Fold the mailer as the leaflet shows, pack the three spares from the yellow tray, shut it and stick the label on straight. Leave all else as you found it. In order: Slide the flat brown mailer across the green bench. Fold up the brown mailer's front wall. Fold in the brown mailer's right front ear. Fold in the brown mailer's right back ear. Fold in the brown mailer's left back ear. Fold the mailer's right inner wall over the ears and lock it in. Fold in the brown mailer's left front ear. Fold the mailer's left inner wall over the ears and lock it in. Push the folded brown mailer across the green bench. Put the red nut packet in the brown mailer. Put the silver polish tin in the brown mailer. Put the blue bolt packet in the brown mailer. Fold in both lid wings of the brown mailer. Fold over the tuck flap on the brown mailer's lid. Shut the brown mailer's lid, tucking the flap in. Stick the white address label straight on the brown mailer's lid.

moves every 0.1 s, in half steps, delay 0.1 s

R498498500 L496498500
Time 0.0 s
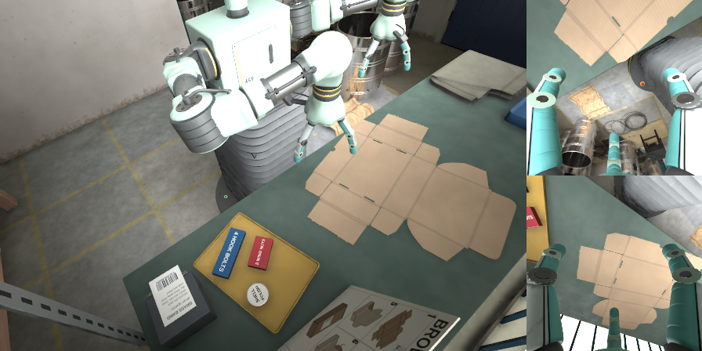C552 R526627377500600500580500560142t500418647i571541647m429541647e462581350 L581622454500600500420500440142t500582647i571459647m429459647e609591512

B495500500
B483500499
R493496505 B468501498
L491492511 B454501497
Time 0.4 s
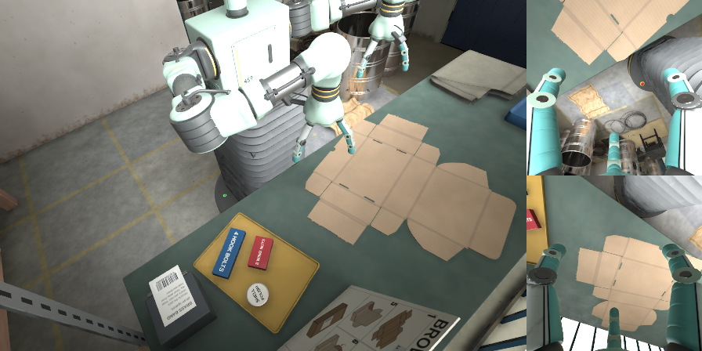C552 R523628381499600501580500559142t500418647i571541647m429541647e458580356 L578623458499600501420500440142t500582647i571459647m429459647e606591517

B445501497
B443501497
B447501498
B456501498
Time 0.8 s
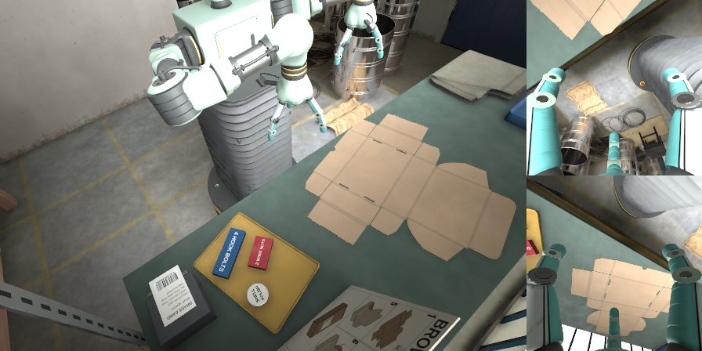C552 R507627402500600500581500559142t500418647i571541647m429541647e443580375 L563622479500600500419500441142t500582647i571459647m429459647e592591535

R505504490 B469500498
B485500499
hold
hold
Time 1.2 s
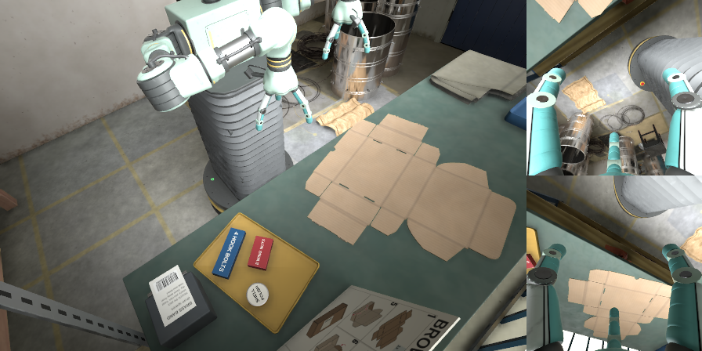C552 R502627408500600500581500559142t500418647i571541647m429541647e438581382 L558622484500600500419500441142t500582647i571459647m429459647e588591541

hold
hold
hold
hold
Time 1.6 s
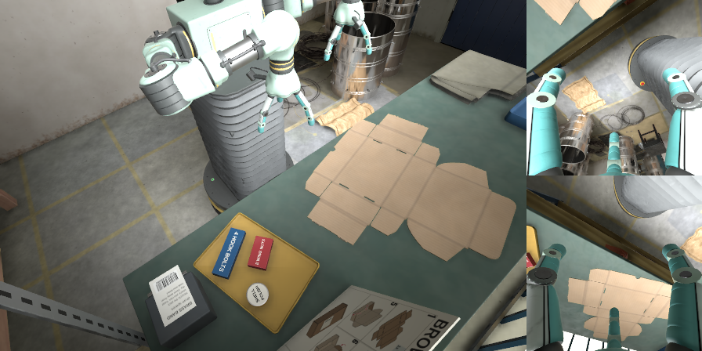C552 R503627407500600500581500559142t500418647i571541647m429541647e438580381 L559622484500600500419500441142t500582647i571459647m429459647e588591541

hold
hold
hold
hold
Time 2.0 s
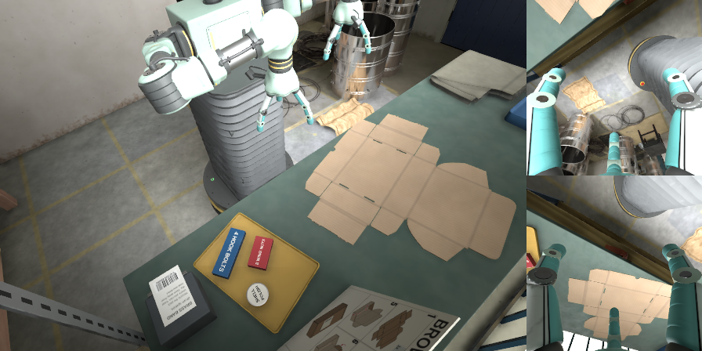C552 R503627407500600500581500559142t500418647i571541647m429541647e438580382 L559622484500600500419500441142t500582647i571459647m429459647e588591541

hold
R495506512496496498500t500502500i498499500m502499500 L510518463500490500500
R494516521492492497500t500511500i491495500m509495500 L522538422500478500500
R493526529488488495500t500512500i490494500m510494500 L534558389500470500500
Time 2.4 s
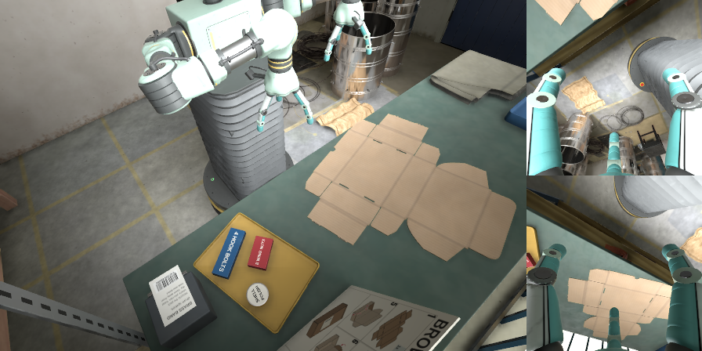C552 R502628409501600498580501560141t500421647i568539647m432539647e438581382 L560625479499600500422500438142t500582647i571459647m429459647e588592537

R493530531488486495500t500511500i491495500m509495500 L537562377500466500500
R492528533488486495500t500507499i491495499m509495499 L539564377500466498500
R492526535488486495500t500506500i491495500m509495500 L539562377498466498500
R492526535486486495500t500505500i491495500m509495500 L539562377498466498500
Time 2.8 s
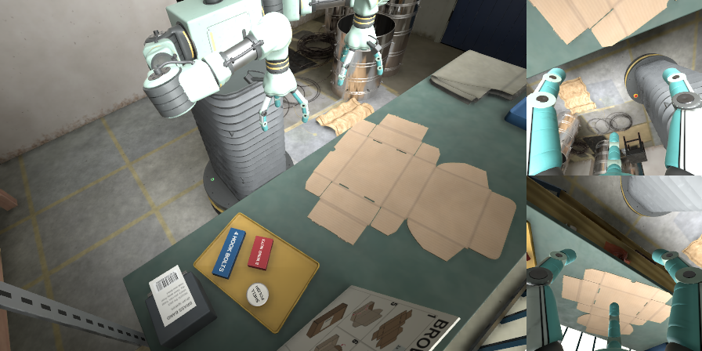C552 R502633413504600492575503566113t500434647i555532647m445532647e440583382 L567635459499600501435500424142t500582647i571459647m429459647e589597522

R492528535486486495500t500506500i490494500m510494500e512508501 L537564377498466498500e485544398
R492528535486486495500t500507500i490494500m510494500e521514506 L537564377498466498500e477546397
R492528535488488495500t500508500i491495500m509495500e521512506 L537564377498466498500
R492528535488488495500t500508500i496498500m504498500e523516506 L539562375498466498500
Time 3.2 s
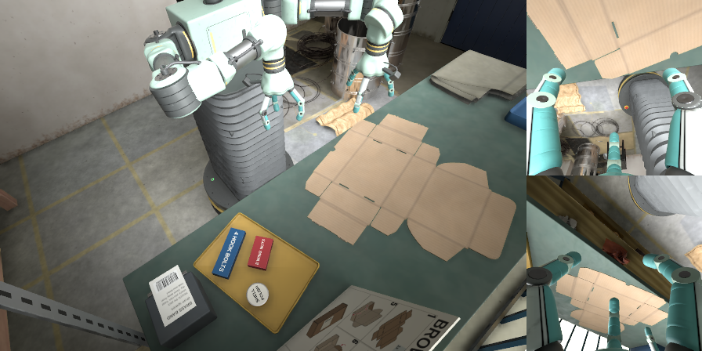C552 R501638419508599485570506571091t500442647i544526647m456526647e443585383 L574646439499600501451500413142t500582647i571459647m429459647e586604506

R492528533488486495500t500508500i497498500m503498500 L539562377498466498500
R492528533488486497500t500504500i499500500m501500500 L537562377498464498500e451522388
R492528533488486495500t500503500i489493499m511493499 L537562379498466500500
R493526531488488495500t500502500i499499500m501499500 L536558383498468498500
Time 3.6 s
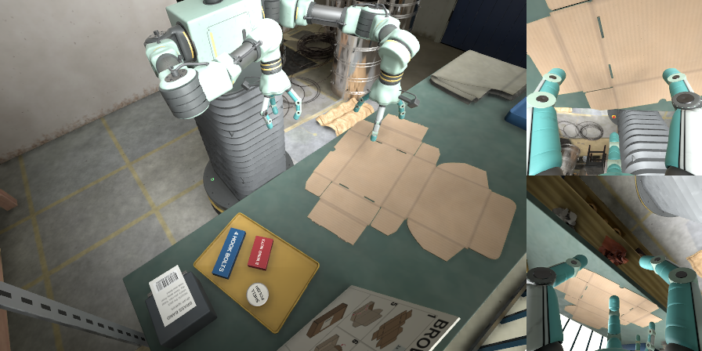C552 R500643424511597479564509576081t500449647i541524647m459524647e448586384 L580657418499600501469501405142t500582647i571459647m429459647e579608488

R493524531488488495500t500508500i492495499m508495499 L536552391498470498500
R494518523t500503500i504503500m496503500 L527542416498476498500
R494510515494494497500t500501500 L513524451
L504508480
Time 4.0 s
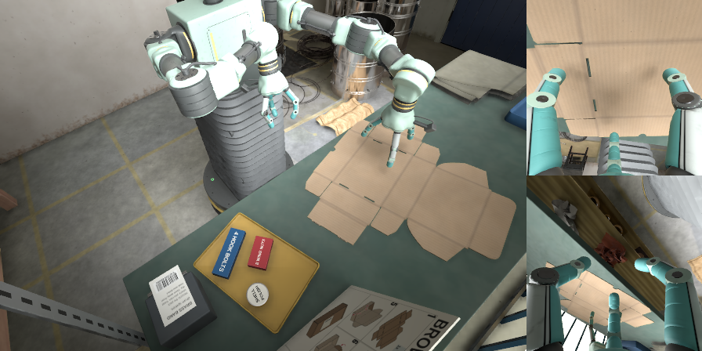C552 R500647428515595474561512579075t500453647i539523646m461523646e452587386 L586665403499600501483501401142t500582647i571459647m429459647e568609471

hold
hold
Ri501500500m499500500
hold
hold
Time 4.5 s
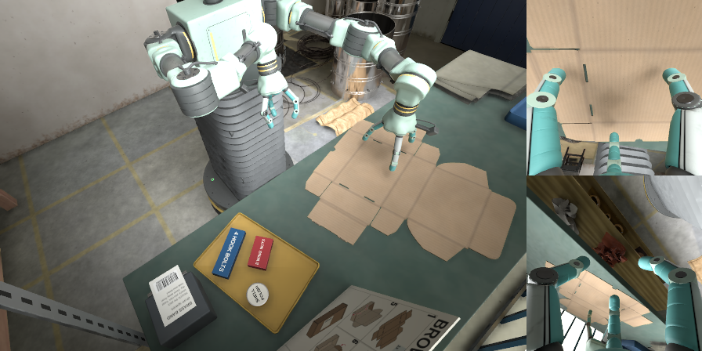C552 R500647428515595474560512579079t500452647i541524646m459524646e452587386 L586665402500600500483500401142t500582647i571459647m429459647e567609471

R498496502
L496494504
hold
R496496502 L496494504
hold
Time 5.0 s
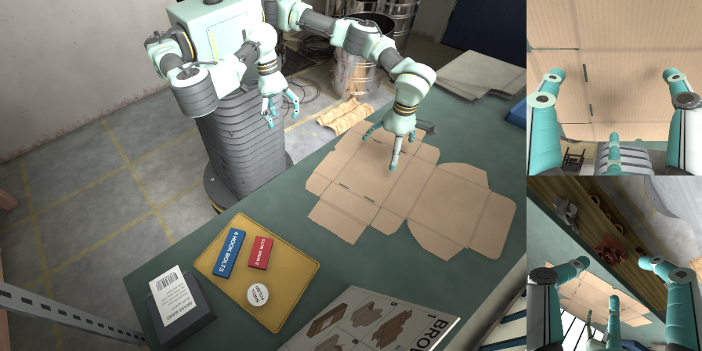C552 R500647428515595474560512579079t500452647i541524646m459524646e452587386 L586665402500600500483500401142t500582647i571459647m429459647e567609471

hold
R498498502
L496498502
R498504502498498500500 L498518502500498500500
R498512502496496500500 L500542502
R498518504494492497500 L500556502
